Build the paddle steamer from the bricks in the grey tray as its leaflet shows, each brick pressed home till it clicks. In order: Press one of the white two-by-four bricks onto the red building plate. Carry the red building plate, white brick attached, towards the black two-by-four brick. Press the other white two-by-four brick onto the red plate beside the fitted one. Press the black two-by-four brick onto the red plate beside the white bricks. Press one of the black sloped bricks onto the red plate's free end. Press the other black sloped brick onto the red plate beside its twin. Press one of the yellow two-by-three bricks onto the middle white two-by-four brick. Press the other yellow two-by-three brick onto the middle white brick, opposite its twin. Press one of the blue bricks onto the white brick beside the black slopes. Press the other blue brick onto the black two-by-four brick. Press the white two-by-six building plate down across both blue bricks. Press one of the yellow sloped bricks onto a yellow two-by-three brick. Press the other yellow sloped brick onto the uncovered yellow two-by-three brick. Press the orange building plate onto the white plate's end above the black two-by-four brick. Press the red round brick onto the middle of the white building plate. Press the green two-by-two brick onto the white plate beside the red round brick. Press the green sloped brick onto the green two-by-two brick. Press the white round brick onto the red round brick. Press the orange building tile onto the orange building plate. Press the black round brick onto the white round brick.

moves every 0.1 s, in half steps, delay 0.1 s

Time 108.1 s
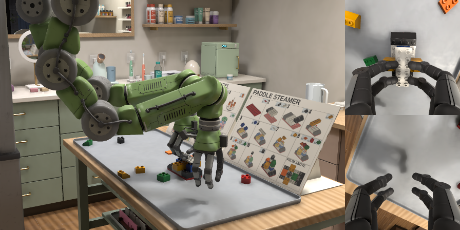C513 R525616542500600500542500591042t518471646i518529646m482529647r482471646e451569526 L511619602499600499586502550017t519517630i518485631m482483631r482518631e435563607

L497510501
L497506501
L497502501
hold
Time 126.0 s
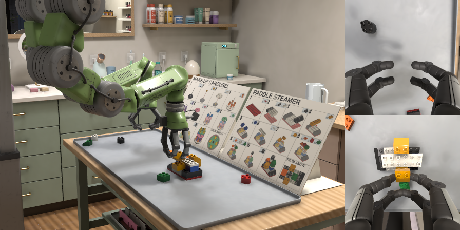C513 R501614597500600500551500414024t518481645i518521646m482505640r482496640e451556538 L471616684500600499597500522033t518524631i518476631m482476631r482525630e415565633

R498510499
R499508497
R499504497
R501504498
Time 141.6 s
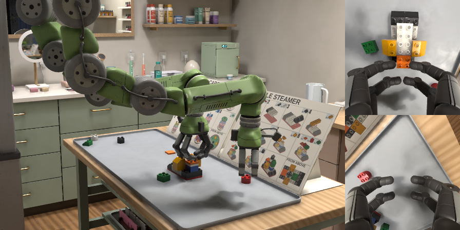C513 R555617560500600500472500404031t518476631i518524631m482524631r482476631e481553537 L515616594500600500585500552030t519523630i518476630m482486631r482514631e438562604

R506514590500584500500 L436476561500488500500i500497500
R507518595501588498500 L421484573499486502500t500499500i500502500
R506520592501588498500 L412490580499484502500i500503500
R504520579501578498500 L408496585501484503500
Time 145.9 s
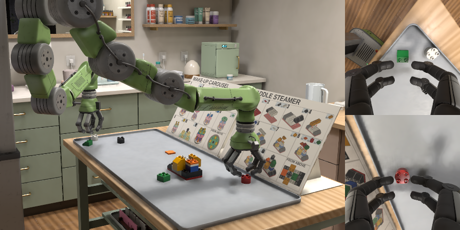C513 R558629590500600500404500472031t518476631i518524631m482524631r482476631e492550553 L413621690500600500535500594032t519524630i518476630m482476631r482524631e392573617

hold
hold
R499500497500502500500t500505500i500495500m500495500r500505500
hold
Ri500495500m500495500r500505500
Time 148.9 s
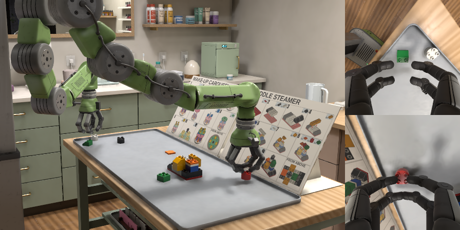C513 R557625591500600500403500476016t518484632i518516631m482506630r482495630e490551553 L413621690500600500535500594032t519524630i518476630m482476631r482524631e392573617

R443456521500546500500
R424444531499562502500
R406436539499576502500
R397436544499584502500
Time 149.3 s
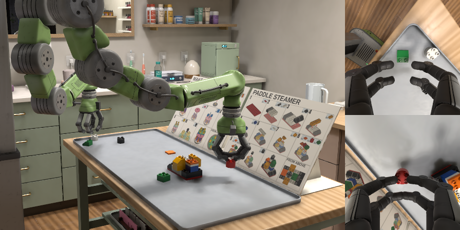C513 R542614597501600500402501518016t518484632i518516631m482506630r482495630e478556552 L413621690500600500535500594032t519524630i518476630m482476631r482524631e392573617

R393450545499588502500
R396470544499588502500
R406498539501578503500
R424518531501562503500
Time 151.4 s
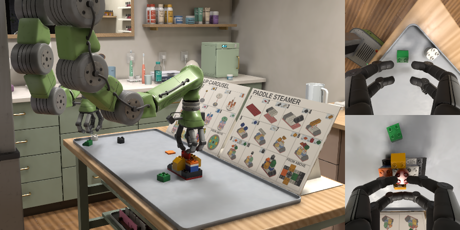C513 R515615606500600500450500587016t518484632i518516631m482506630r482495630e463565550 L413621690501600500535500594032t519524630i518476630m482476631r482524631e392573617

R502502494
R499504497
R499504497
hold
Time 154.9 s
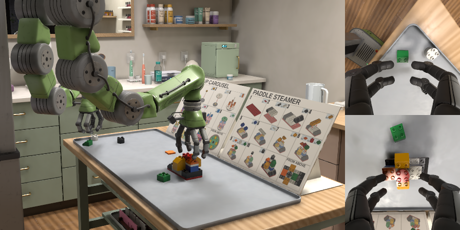C513 R515615605500600500450500587102t518442648i518561648m482560648r482440648e463565550 L413621690501600500535500594032t519524630i518476630m482476631r482524631e392573617

Rt500484499i500513499m500514499r500486499
Rr500496499
Ri500501500
R499496497t500504500i500497500m500497500r500503500
R499486497t500510500i500491500m500491500r500508500
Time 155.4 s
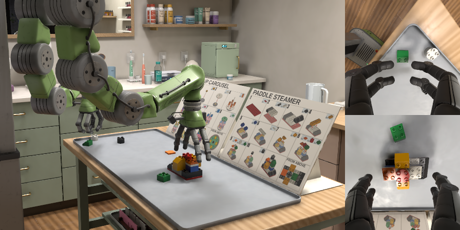C513 R515615605500600500450500587126t518426647i518574647m482574647r482427647e463565550 L413621690501600500535500594032t519524630i518476630m482476631r482524631e392573617

R497476497t500511500i500489500m500488500r500511500
R487472489500494500500t500509499i500489499m500489499r500511499
R471474480500488500500t500507499i500489499m500490499r500510499
R450476468500480500500t500505500i500489500m500489500r500511500
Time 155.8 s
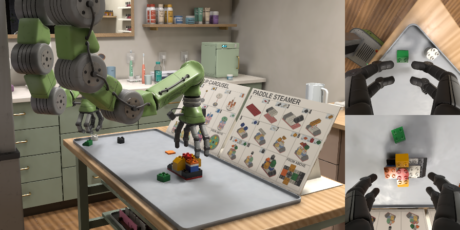C513 R514610604500600500448500585105t518439647i518560647m482560647r482440647e461564548 L413621690500600500535500594032t519524630i518476630m482476631r482524631e392573617

R435482458500474500500t500505500i500488500m500488500r500512500
R432500455499474502500t500506500i500487500m500488500r500512500
R437518459497476501500t500508500i500488500m500488500r500512500
R454524470497480501500t500508500i500488500m500488500r500512500
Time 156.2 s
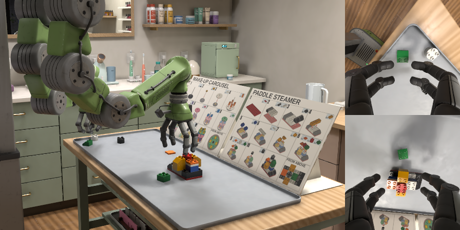C513 R500608596500600500434500575082t518447647i518545646m482546646r482454647e451566538 L413621690501600500535500594032t519524630i518476630m482476631r482524631e392573617

R471518480500488500500t500509500i500488500m500488500r500512500e476504474
R485510488500494500500t500509500i500489500m500488500r500512500e488498487 Le501506503
Rt500509500i500495500m500495500r500505500
Rt500510500i500496500m500495500r500505500
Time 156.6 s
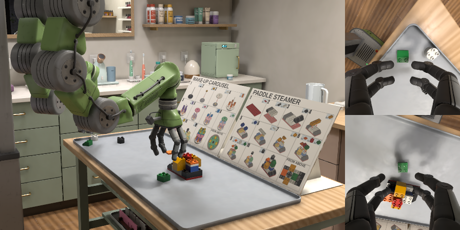C513 R495612592501600500428501569058t518458647i518532647m482532647r482468647e447567534 L413621690501600500535500594032t519524630i518476630m482476631r482524631e392574617

Rt500511500
Rt500503499i500493499m500492499r500508499
Rt500501500i500499500m500499500r500501500
Rt500502500i500498500m500498500r500502500
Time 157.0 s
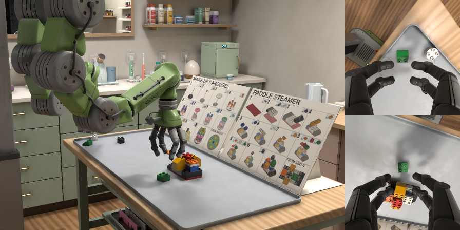C513 R495611592501600500428501569044t518467646i518527646m482527646r482473646e447567534 L413621690501600500535500594032t519524630i518476630m482476631r482524631e392574617

Rt500508499i500493498m500493498r500507498
Rt500502500i500502500m500502500r500498500
Rt500501500
hold
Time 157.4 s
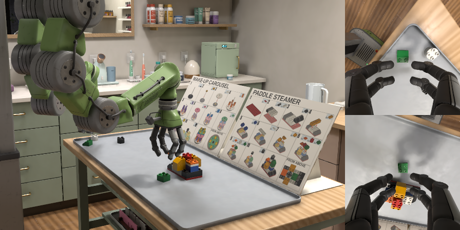C513 R495612592501600500428501569038t518471646i518526646m482525646r482475646e447567534 L413621690500600500535500594032t519524630i518476630m482476631r482524631e392574617

hold
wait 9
R498500499
R498510499
R499522497
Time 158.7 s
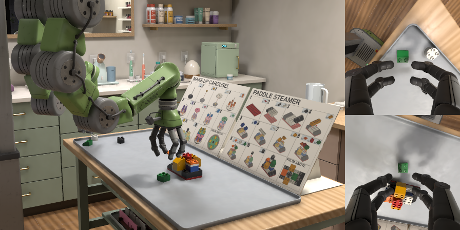C513 R495612593501600500428501569042t518471646i518529646m482529646r482471646e447567534 L413621690501600500535500594032t519524630i518476630m482476631r482524631e392574617

R499536497
R501544498
R501544498
R499540497
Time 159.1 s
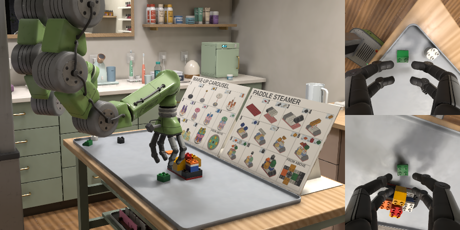C513 R495620593500600499428501569042t518471646i518529646m482529646r482471646e447570534 L413621690501600500535500594032t519524630i518476630m482476631r482524631e392574617

R498534499
R498528499
R499518497
R499510497
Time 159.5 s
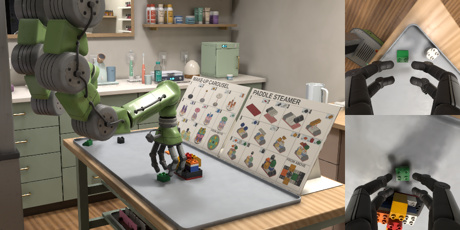C513 R495627593500600499428501569042t518471646i518529646m482529646r482471646e446572533 L413621690501600500535500594032t519524630i518476630m482476631r482524631e392574617

R499506497
hold
hold
hold
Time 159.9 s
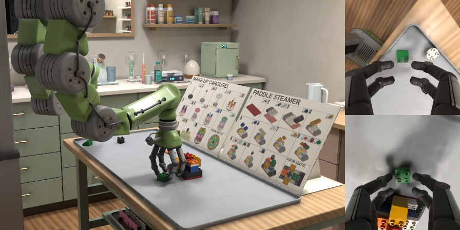C513 R495628593501600500428501569042t518471646i518529646m482529646r482471646e446572533 L413621690501600500535500594032t519524631i518476630m482476631r482524631e392574617

Lt500502502i500498503m500498502r500502502
Lt500512510i500488511m500488510r500512510
Lt500525516i500470517m500469517r500530517
Lt500540514i500463514m500462514r500538514
Lt500537506i500468506m500468506r500532506
Li500478499m500478499r500522499
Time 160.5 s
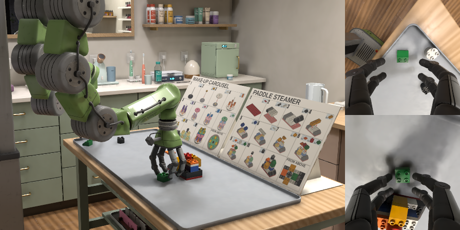C513 R495628593501600500428501569042t518471646i518529646m482529646r482471646e446572533 L413621690501600500535500594101t519558648i518442648m482441648r482558648e392574617

Lt500509498
Li500495499m500495499
hold
Rt500505500i500495500m500495500r500505500 Lt500492500i500506500m500506500r500494500
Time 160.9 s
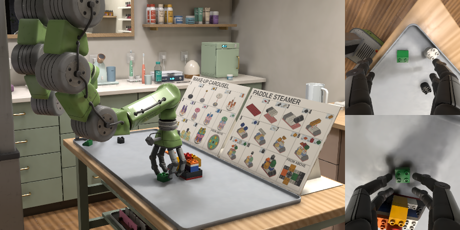C513 R495628593501600500428501569042t518471646i518529646m482529646r482471646e446572533 L413621690501600500535500594126t519574647i518426647m482426647r482574647e392574617

R499502497t500511500i500489500m500489500r500511500 Lt500487500i500512500m500512500r500488500
Rt500511500i500489500m500488500r500512500 Lt500488500i500511500m500511500r500488500
R498500499t500503499i500495499m500495499r500505499 Lt500492500i500511500m500511500r500489500
R498500499t500515494i500477491m500479491r500521491 Lt500495500i500511500m500511500r500489500
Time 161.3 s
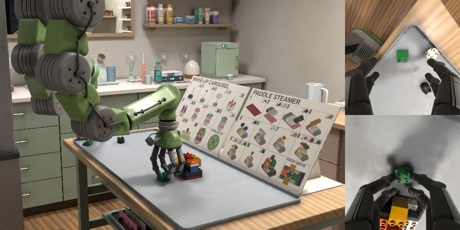C513 R495628593501600500428501569028t518478647i518523647m482519646r482481646e446572533 L413621690501600500535500594104t519559647i518439647m482439647r482560647e392574617

Rt500528486i500460478m500464479r500536479 Lt500496500i500511500m500511500r500489500
Rt500535480i500453469m500461473r500539474 Lt500495500i500511500m500511500r500489500
Rt500534481i500454471m500472481r500528481 Lt500494500i500511500m500511500r500489500
Rt500536480i500452469m500471480r500530479 Lt500492500i500511500m500511500r500489500
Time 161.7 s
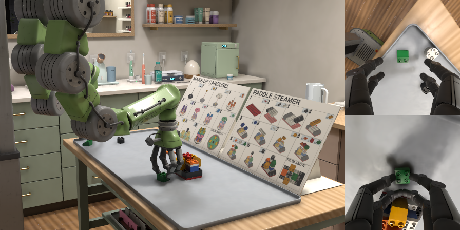C513 R495629593501600500428501569024t518481645i518521646m482504639r482495640e446572533 L413621690501600500535500594084t519553647i518453647m482453647r482546647e392574617

Rr500530480 Lt500492500i500511500m500511500r500488500
R499492497 Lt500491500i500511500m500512500r500488500
R499482497 Lt500491500i500511500m500511500r500490500
R499468497t501534481 Lt500492500i500505500m500505500r500495500
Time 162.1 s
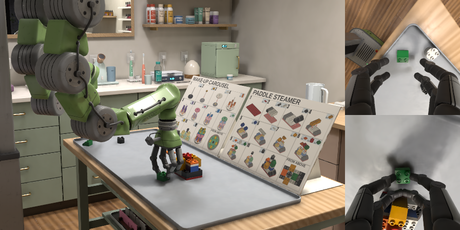C513 R495627593501600500428501569024t518481645i518521646m482505640r482495640e446572533 L413621690501600500535500594060t519542647i518466647m482467647r482533647e392574617

R499452497 Lt500490500i500505500m500504500r500496500
R498442499 Lt500497499i500506499m500506499r500494499
R500440500t500534482i500453470m500471481r500529480 Lt500485496i500524493m500524493r500477493
R501450503499494502500 Lt500496500i500501500m500501500r500500499
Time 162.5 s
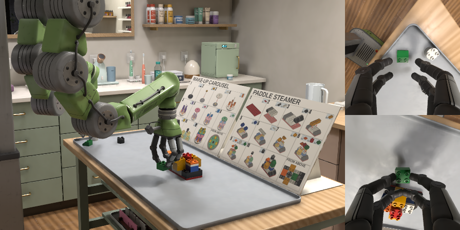C513 R495616593501600500428501569024t519481645i518521646m482505640r482495640e447569534 L413621690501600500535500594040t519532646i518476645m482477645r482523645e392574617

R503466508499482502500 Lt500492499i500507498m500507498r500494498
R508472518500464500500 Lt500502502i500488503m500488503r500512503
R514470531500446500500 Lr500508502
R517468539500432500500t499533483i500454472m500472481r500528481
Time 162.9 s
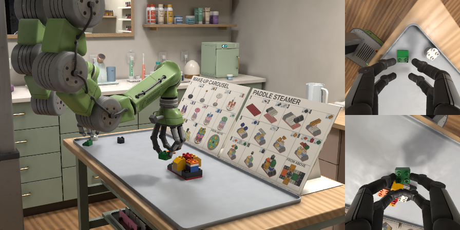C513 R497609597500600500413500549024t519481645i518521646m482505641r482495641e450565538 L413621690500600500535500594038t519528647i518474646m482474646r482526646e392574617

R520474544500422500500 Lt500501500i500497500
R520486548500414500500 Lm500499500
R522498549500412500500
R522506545503418499500t501532483m500473481r500527481
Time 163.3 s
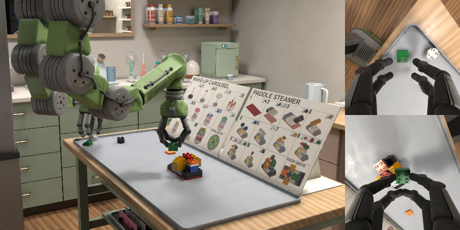C513 R501606607500600499400500491024t518481645i518521646m482505641r482495641e456559547 L413621690501600500535500594042t519529647i518471646m482471647r482529646e392574617

R518512537503430499500
R512514526503448499500
R508510518501464498500
R503504510501480498500
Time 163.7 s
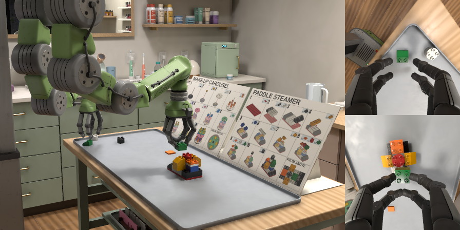C513 R504609614500600500412500452024t519481645i518521646m482505641r482495641e459557552 L413621690501600500535500594042t519529647i518471646m482471647r482529646e392574617

R501500503
hold
hold
hold
hold
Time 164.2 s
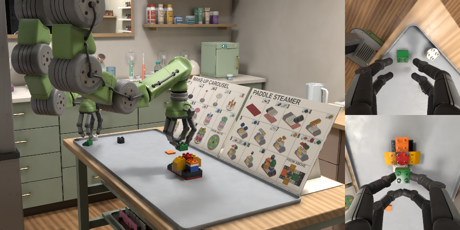C513 R505609615501600500414501449024t519481645i518521646m482505641r482495641e459557553 L413621690501600500535500594042t519529647i518471646m482471647r482529646e392574617

R499502497500498500500
R499508497
R499516497502498501500
R499520497
R500518496
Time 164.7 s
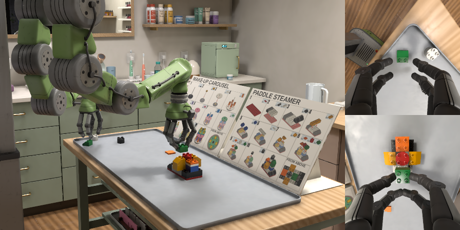C513 R505612615500600500415500448024t519481645i518521646m482505641r482495641e459559552 L413621690501600500535500594042t519529647i518471646m482471647r482529646e392574617

R501512496500500500500
R500510496
R500506496
R500506494t499532483i501454472m500473482
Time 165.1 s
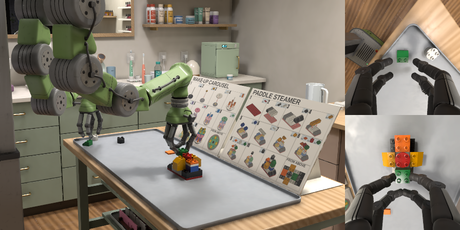C513 R505614614500600500415500448024t519481645i518521646m482505641r482495641e459560552 L413621690501600500535500594042t519529647i518471646m482471647r482529646e392574617

R501506496i501454472
Ri501454472
Ri501454473
Ri501454473r500527482
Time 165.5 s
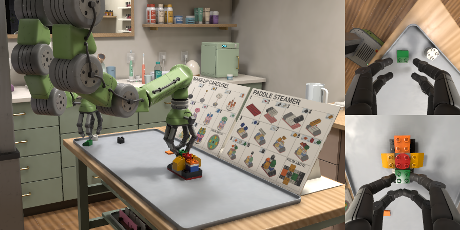C513 R505615614500600500415500448024t518481645i518521646m482505641r482495641e459560552 L413621690501600500535500594042t519529647i518471646m482471647r482529646e392574617

Ri501454473
Ri501454473
R499504497i501454473
R499508497i501454473
R499512497t500532484i501454473
R499516497i501454473 L501500498
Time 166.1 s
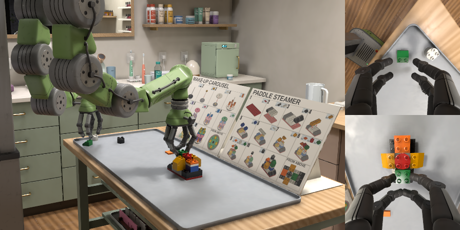C513 R505616614501600500414501448024t518481645i518521646m482505641r482495641e459560552 L413621690501600500535500594042t519529647i518471646m482471647r482529646e392574617

R499518497i501454473 L505510498
R499516497i501454473 L507520498
R499518497t500531484i501454473 L504528500
R499516497i501454473 L503532499
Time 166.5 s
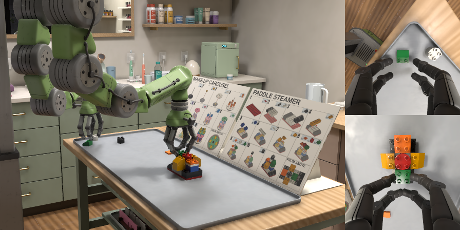C513 R505616614501600500414501448024t518481645i518522646m482505641r482495641e459560552 L414625689501600500535500594042t519529647i518471646m482471647r482529646e392575617

R499512497 L502526501
R499506497 L500516500
L501506498
R499506497
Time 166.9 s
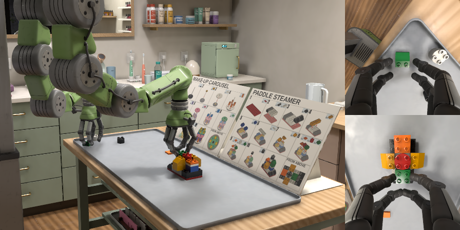C513 R505616614501600500414500448024t518481645i518522646m482505641r482495641e459560552 L414629690501600500535500594042t519529647i518471646m482471647r482529646e392575617

hold
hold
Rt500517493i500474490m500486492r500515492 L499500497t500494500i500505500m500506500r500495500
R499504497t500501500i500499500m500499500r500501500 L499502497t500489500i500511500m500512500r500489500
Rt500499500i500501500m500501500r500499500 Lt500488500i500512500m500512500r500488500
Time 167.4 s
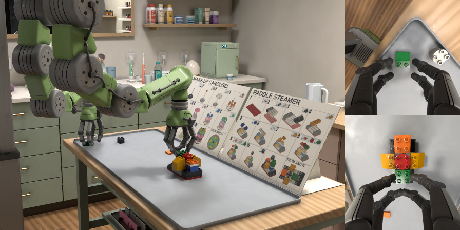C513 R505616614501600500415500448025t518481645i518522646m482505641r482495641e459560552 L414629689501600500535500594037t519526647i518473646m482474647r482527646e392575616

R499502497t500499500i500501500m500501500r500499500 L500500500t500496499i500506499m500506498r500494499
R499494497t500498500i500501500m500501500r500499500 Lt500484493i500524490m500522490r500479491
R499484497t500498500i500501500m500502500r500498500 Lt500473485i500541477m500536478r500465479
R499474497t500491500i500507500m500515502r500485502 Lt500467481i500546470m500537474r500463474
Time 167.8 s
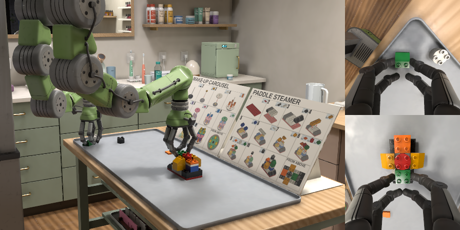C513 R505616614500600500415500448031t518478646i518524646m482507642r482492642e459560552 L414629690500600500535500594026t519520646i518478646m482492642r482509642e392575616

R500468496t500493501i500508500m500518504r500483504 Lt500466481i500549469m500529480r500470480
R503470482500504500500t500496501i500505500m500516504r500484504 Lt500466481i500549468m500529481
R507474464500510500500i500500501m500510502r500490502
R515476439500516500500i500498500m500505501r500494501 L500492496m500529480
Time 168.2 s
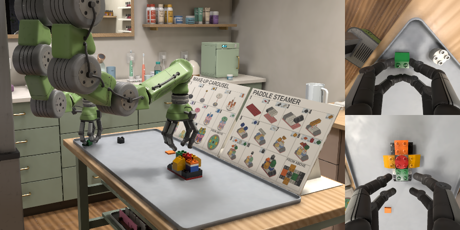C513 R506609611500600501413501451044t518471647i518531647m482526646r482474646e459559550 L414629690501600500535500594024t519519645i518478646m482496640r482506641e392575616

R521476418500522500500m500503501 L502486494t500467482i500548470
R525480400500528500500m500502501 L512476485500502500500m500528481r500471481
R529490391497530501500 L525468473500504500500t500468483i500547471m500527482r500472481
R529502385497532501500 L546456458500510500500
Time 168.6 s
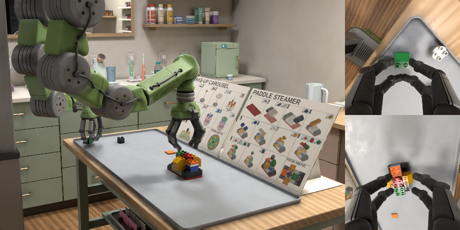C513 R511605591500600501405501468042t518471647i518529646m482529647r482471646e456559539 L417625687501600500536500593024t519519645i518478646m482496640r482506641e392575615

R531512385498532499500e479502454 L563452443500514500500t500469484i500546472m500526482r500473482e497494490
R531518385500532500500 L578460431500516500500e496494481
R529524385497532501500 L585472423500516500500i500545473m500525483r500473483e497494486
R528526387498532499500 L588478420498518499500e499494491
